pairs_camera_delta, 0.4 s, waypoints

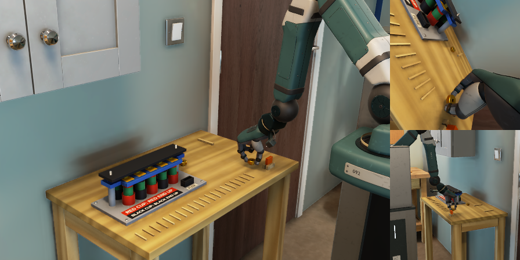R 177 93 1436, 14 81 57, -84 -20 50, 10, tips 15 28 124, 16 64 125, 6 44 70. Base. Camera 628, 2 -93 -35

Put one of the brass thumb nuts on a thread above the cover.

position x=-7 y=-81 z=-37 rotation rx=+0.1 ry=-1.3 rz=-0.4 grip=-10 thumb thumb_x=+1 thumb_y=+12 thumb_z=-3 index index_x=+2 index_y=-12 index_z=-3 middle middle_x=+0 middle_y=+0 middle_z=-3 | base forward=+0 left=+0 turn_left=+0.0
